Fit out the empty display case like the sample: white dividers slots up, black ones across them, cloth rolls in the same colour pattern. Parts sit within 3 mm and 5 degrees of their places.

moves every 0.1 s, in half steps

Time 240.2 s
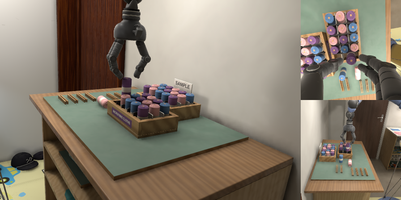C516 R484545476500600499407500464041t500468676i515531678m485531678e484409379

R498530504t500504500i500495500
R497524502t500504500i500496500m500495500
R496514501t500504500i500496500m500495500
R497506500t500504500i500495500
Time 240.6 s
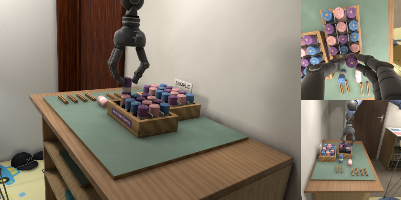C516 R484549476500600499407500464030t500472676i515526678m485525678e486413381

Rt500504500i500496500m500495500
Rt500504500i500496500m500495500
Rt500499500i500495500m500501500
Rt500502500i500499500m500499500
Rt500506498i500497498m500496498
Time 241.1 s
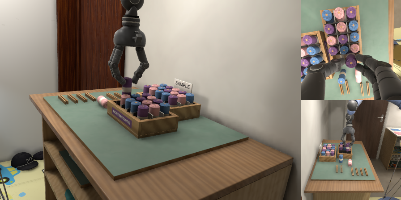C516 R484549476500600499407500464027t500473677i515522678m485523678e486413381

R497498502t500508497i500497498m500494498
R497482502t500507498i500496499
R496462501i500495499e489470488
R489444495e483456483
